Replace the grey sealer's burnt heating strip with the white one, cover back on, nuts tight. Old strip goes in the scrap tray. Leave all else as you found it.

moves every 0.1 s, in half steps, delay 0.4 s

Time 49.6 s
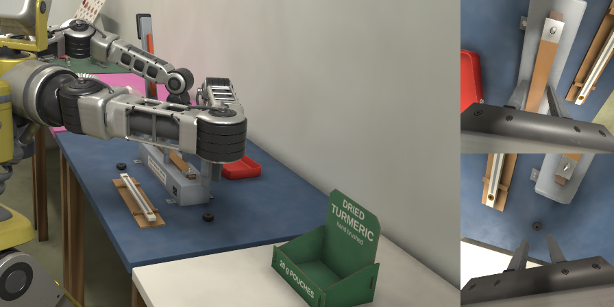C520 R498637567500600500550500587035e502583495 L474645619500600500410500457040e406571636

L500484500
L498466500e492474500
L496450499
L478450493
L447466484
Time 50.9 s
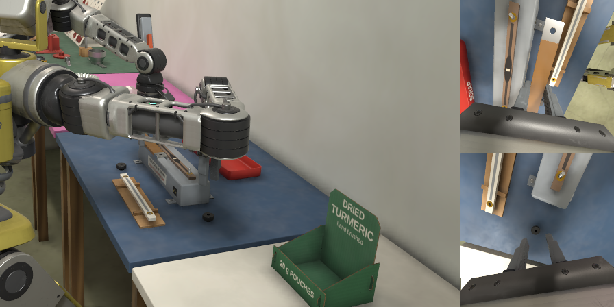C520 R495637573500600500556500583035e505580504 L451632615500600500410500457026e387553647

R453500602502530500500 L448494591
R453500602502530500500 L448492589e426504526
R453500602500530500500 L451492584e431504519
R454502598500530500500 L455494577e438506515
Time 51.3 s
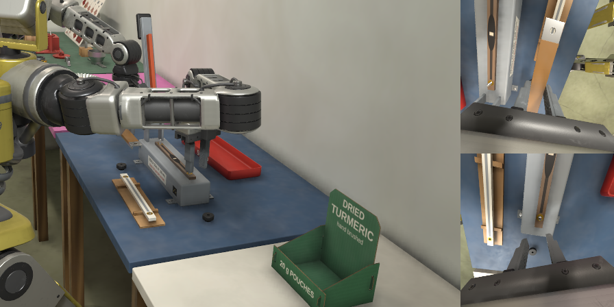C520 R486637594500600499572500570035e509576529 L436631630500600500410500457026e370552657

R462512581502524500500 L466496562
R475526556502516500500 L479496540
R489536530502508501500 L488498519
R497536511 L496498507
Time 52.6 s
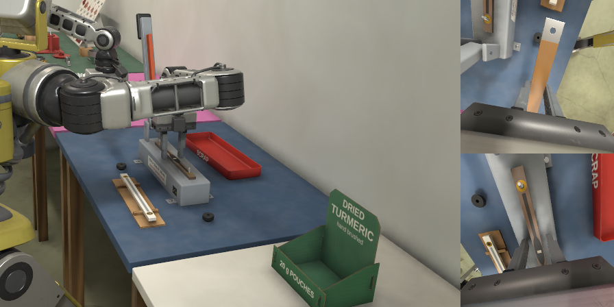C520 R470645626500600500590500543035e502579562 L420628656500600500410500457026e351555662

hold
hold
R500492500
R500480500
R502464501
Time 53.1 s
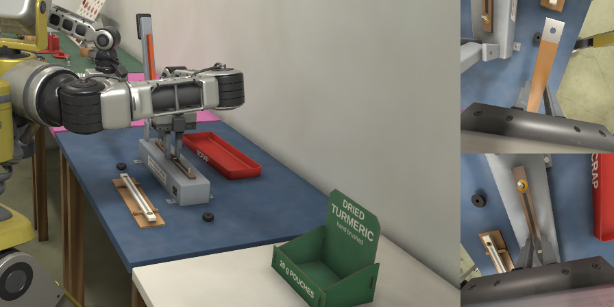C520 R470645626500600500590500543017e502579562 L420628656500600500410500457026e351555662

R507450502500500498500
R529452516502498493500
R564474536507494486500
R589496550508492482500e493492512
R595504559510490481500e490496519
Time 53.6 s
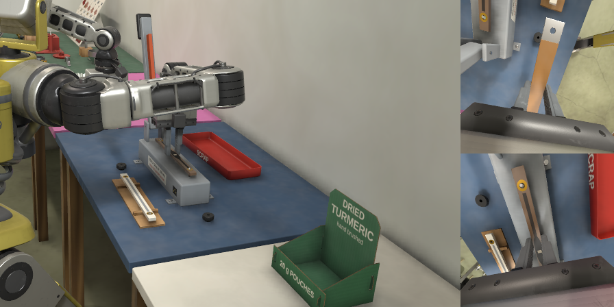C520 R470640626499600500590500543017e502576561 L420628656500600500410500457026e351555662

R591502568511490479500 L500500500
R585506578513490478500
R565516589515490478500
R540528597515490478500
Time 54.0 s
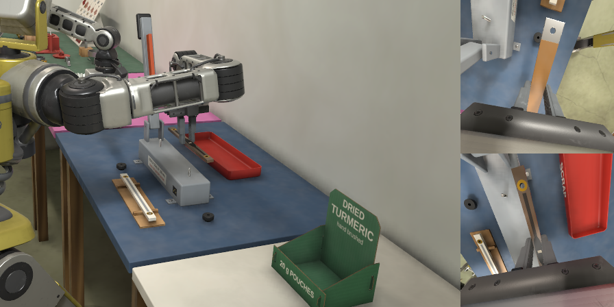C520 R485636634509599505588489547017e500574563 L420628656500600500410500457026e351555662

R518536599513490478500
R504540594512492481500
R498534577511492485500
R498522552508494490500
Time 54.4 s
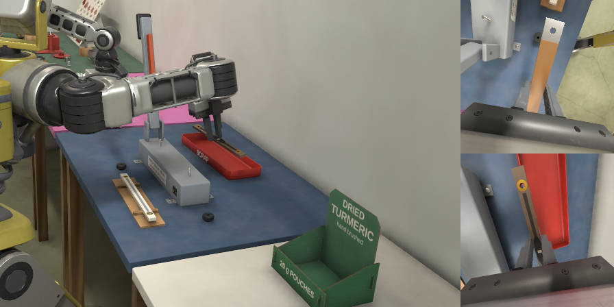C520 R499637649522597514582474551017e496576570 L420629656500600500410500457026e351555662

R499512529505498495500
R499506513
hold
hold
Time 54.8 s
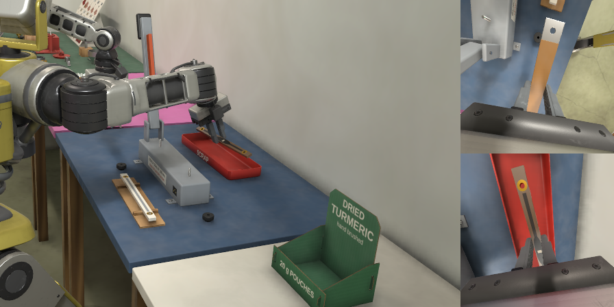C520 R502645669534591524574459553017e483584586 L420629656500600500410500457026e351555662

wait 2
R500510500
R502522500
R502532501
R502536501
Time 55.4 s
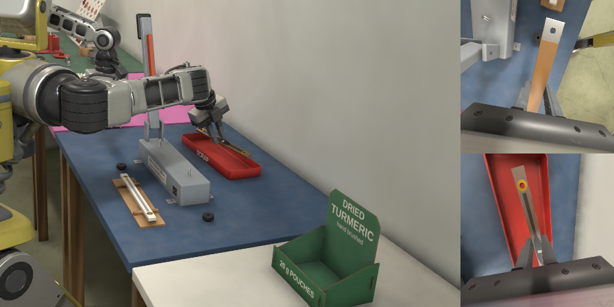C520 R502647672535590525573457553017e482585587 L420629656500600500410500457026e351555662

R500534500
R500528498500500498510
R500514500502500500509
hold
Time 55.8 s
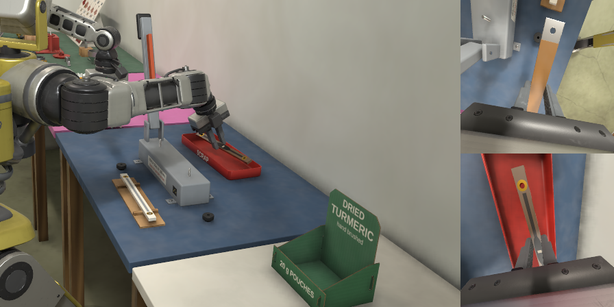C520 R502653672535590525573457553017e481588588 L420629656500600500410500457026e351555662

R500500500500500500500
hold
hold
hold
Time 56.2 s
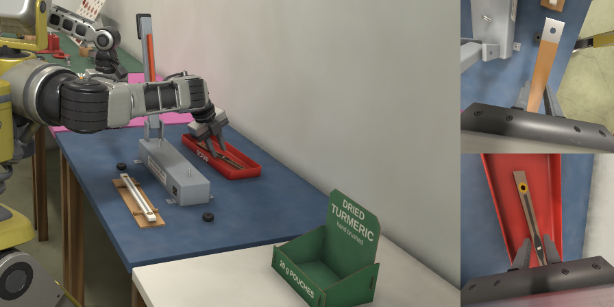C520 R502656672535590526573456552026e480590588 L420628656500600500410500457026e351555662

R500490498
R497474497
R493452489
R489434480499500502514
R491430455495502505500
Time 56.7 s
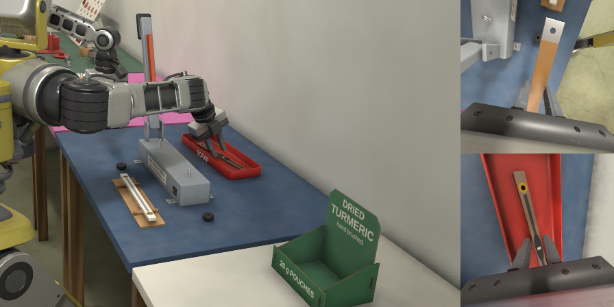C520 R502656672535590526573456552026e480590588 L420629656500600500410500457026e351555662

R489436431494506510500
R475452416493508512500
R458468412491508513500
R438484414489508515500e530474454
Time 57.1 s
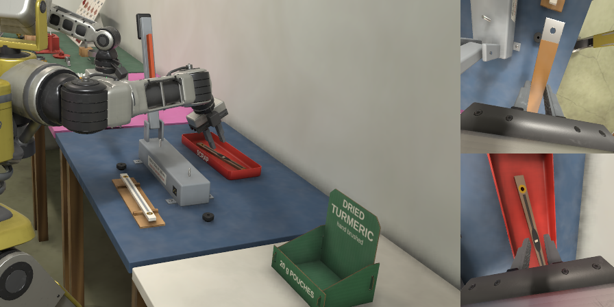C520 R500645669534590525574457553040e487581582 L420629656500600500410500457026e351555662

R427496419491508515500e521478462
R427502419491506515500
R430502416491506515500
R433502411491508515500
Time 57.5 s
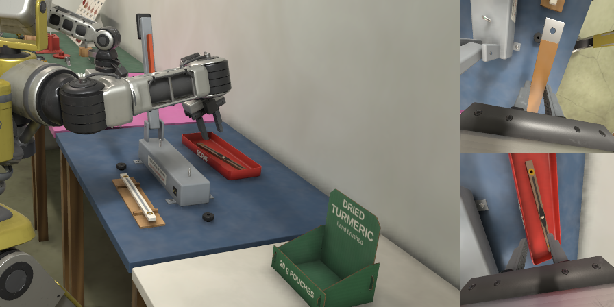C520 R494636651528594518579466551040e496574570 L420629656500600500410500457026e351555662

R437502411491508513500
R437502411491508515500
R437506411491508515500
R437514411491508515500
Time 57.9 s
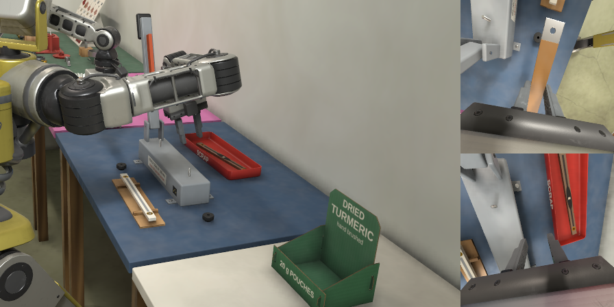C520 R479635633519597512584477548040e501572561 L420628656500600500410500457026e351555662

R440522414491506515500e513506468
R446532425493506514500
R456536437495506512500
R471532456496504509500
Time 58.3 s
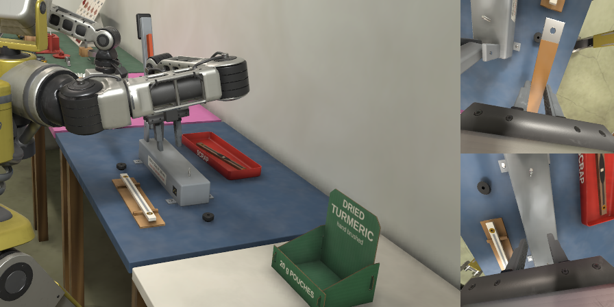C520 R466636614511599506589488545040e504572553 L420628656500600500410500457026e351555662

R483520473497502505500
R491510490
hold
hold
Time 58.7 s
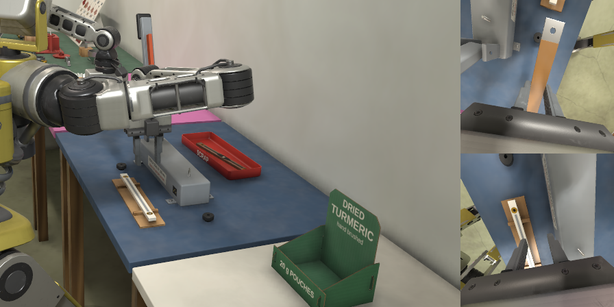C520 R455643598502600501591498541040e506576549 L420629656500600500410500457026e351555662

R500500500
hold
hold
R498506492
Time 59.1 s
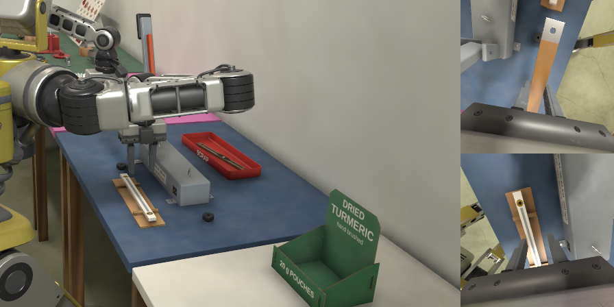C520 R454645596501600500591499541040e506576549 L420628656500600500410500457026e351555662

R494514485
R489526474
R488534466
R491538473
R494536485
R497530495
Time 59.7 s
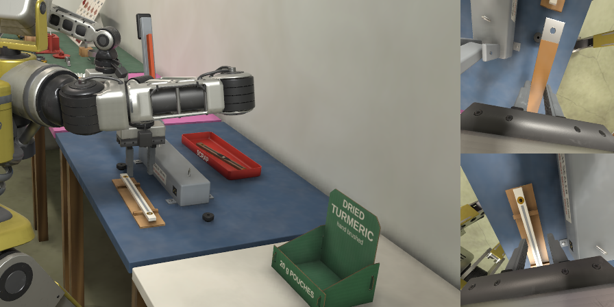C520 R453648593500600500591500541040e507578548 L420629656500600500410500457026e351555662

R500524498
R500514500
R500504500
hold
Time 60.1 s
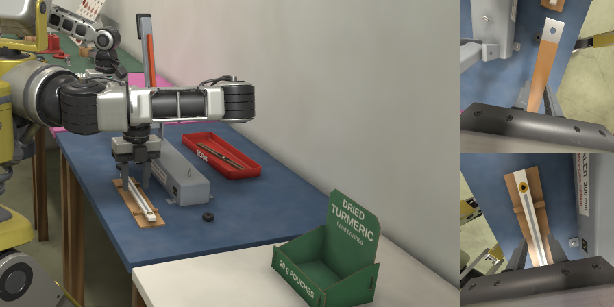C520 R451654589500600500591500541040e507582547 L420629656500600500410500457026e351555662

R500500500500500502472
hold
hold
hold
hold
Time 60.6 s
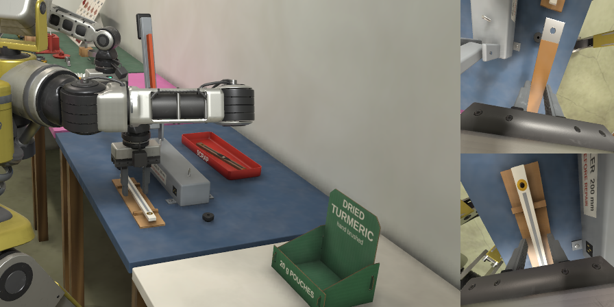C520 R451657589500600500591500541040e507584547 L420629656500600500410500457026e351555662

R500500500500500500494
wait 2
R500488500
R500474502
R507458513e496472501
R515446527e498462500
R526438547
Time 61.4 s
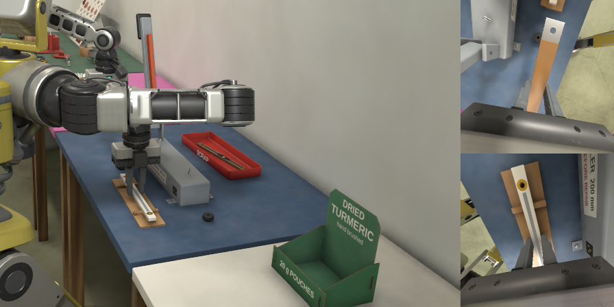C520 R451657589500600500591500540017e507583547 L420629656500600500410500457026e351555662

R534438564500498498500
R539446577
R543456582500498500500
R546472586
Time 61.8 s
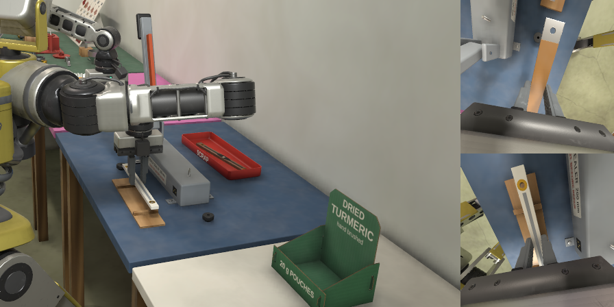C520 R453647593500600500591500541017e507577547 L420628656500600500410500457026e351555662

R546484587500498500500
R542496578
R534506562502498500500e486502534
R519516536
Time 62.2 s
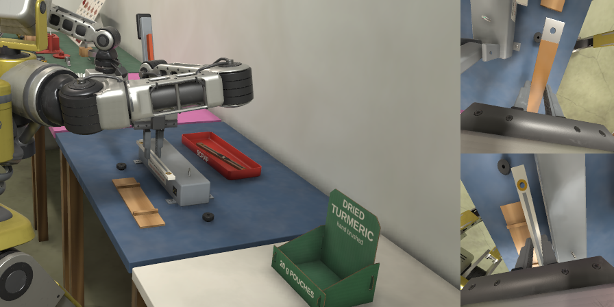C520 R462636610500600500591500542017e504573554 L420629656500600500410500457026e351555662

R508520515
R503514503
hold
hold
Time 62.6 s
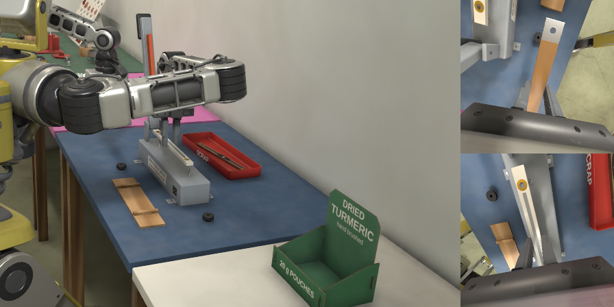C520 R470636625499600500590501543017e501574561 L420628656500600500410500457026e351555662

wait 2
R500502498
R500504498
R500506498
R500508500
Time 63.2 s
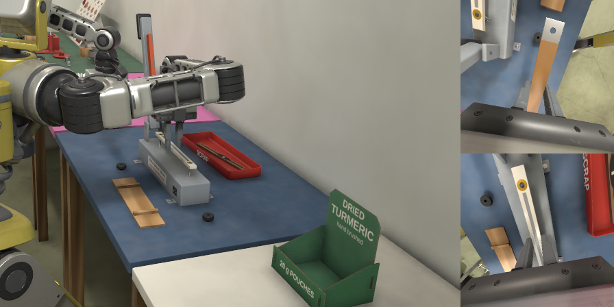C520 R470638626500600500590500543017e501575561 L420629656500600500410500457026e351555662

R500510500
R500510500
R500510500
R500510500
